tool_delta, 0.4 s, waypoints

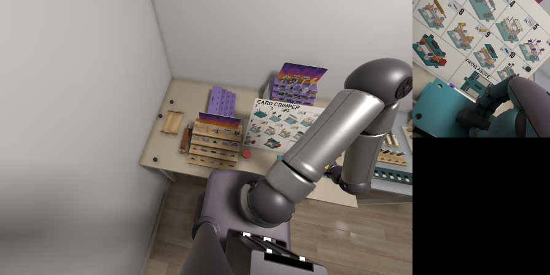R 503 736 195, 1 100 0, 21 0 98, 13, tips 15 33 124, 24 60 125, 6 60 125, -10 43 56, -22 42 51. Base. Camera 881, 0 90 43, 100 0 0

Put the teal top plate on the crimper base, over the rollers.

R502501503499500500487t502521492i498489496m500489495r500500500l501499501 B500500500
